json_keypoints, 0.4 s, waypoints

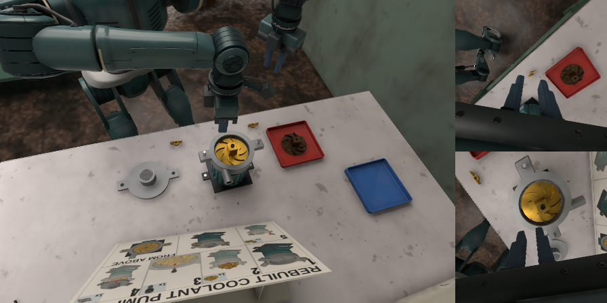R 485 29 209, 0 0 -100, 82 -57 1, 17. L 409 270 216, 0 0 -100, 97 23 0, 24. Base. Camera 756 -216 705, -35 36 -86, 62 78 7
{"right": {"points": [485.0, 29.1, 329.3, 470.3, 39.2, 209.2, 500.5, 18.0, 209.4]}, "left": {"points": [409.2, 269.6, 335.7, 430.2, 275.0, 215.6, 387.0, 265.0, 215.7]}, "base": [0.0, 0.0, 0.000]}

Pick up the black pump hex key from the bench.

{"right": {"points": [491.3, -67.1, 328.5, 478.5, -54.8, 208.4, 505.2, -80.3, 208.6]}, "left": {"points": [409.3, 268.5, 335.8, 430.3, 274.0, 215.7, 387.1, 264.0, 215.9]}, "base": [0.0, -0.2, 0.000]}
